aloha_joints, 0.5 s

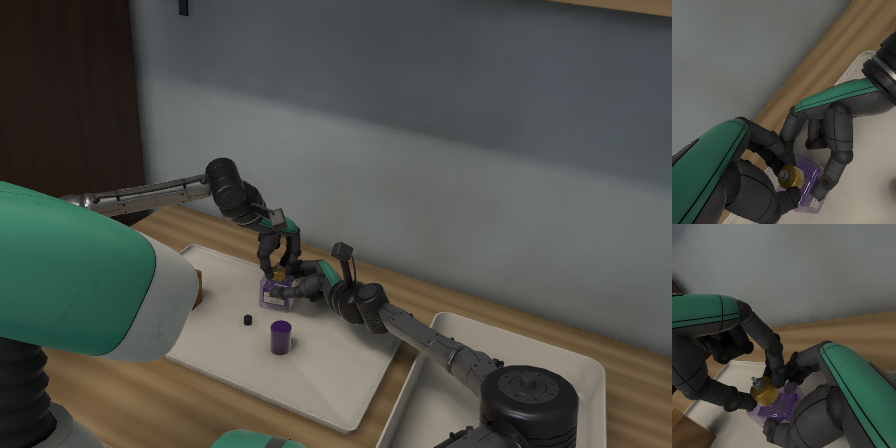R joints -66 128 71 93 159 -10 5, 678 -71 53, 1 91 -42, 100 -2 0, 34, tips 15 20 124, 24 69 125, 7 70 125, -10 43 56, -22 42 51. L joints 117 14 -87 71 78 -64 29, 676 -62 84, -1 1 -100, -85 52 1, 17, tips 15 -30 124, 24 -64 125, 6 -61 125, -10 -41 58, -21 -40 53. Torso joints 93. Base. Camera -111 -278 638, 87 13 -48, 19 -98 9
[2.041, 0.238, -1.521, 1.231, 1.358, -1.118, 0.503, 0.18, 0.015, -0.030, 0.124, 0.024, -0.064, 0.125, 0.006, -0.061, 0.125, -0.010, -0.041, 0.058, -0.021, -0.040, 0.053, -1.155, 2.235, 1.245, 1.617, 2.767, -0.167, 0.085, 0.36, 0.015, 0.020, 0.124, 0.024, 0.069, 0.125, 0.007, 0.070, 0.125, -0.010, 0.043, 0.056, -0.022, 0.042, 0.051, 0.093, 0.000, 0.000, 0.000]

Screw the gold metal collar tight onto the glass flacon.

[1.921, 0.104, -1.269, 0.810, 1.763, -1.279, -0.682, 0.05, 0.015, -0.031, 0.124, 0.024, -0.064, 0.125, 0.006, -0.061, 0.125, -0.010, -0.041, 0.058, -0.021, -0.041, 0.052, -1.158, 2.236, 1.246, 1.616, 2.767, -0.167, 0.083, 0.20, 0.016, 0.047, 0.116, 0.023, 0.056, 0.122, 0.005, 0.057, 0.121, -0.010, 0.043, 0.056, -0.022, 0.042, 0.051, 0.093, 0.000, 0.000, 0.000]
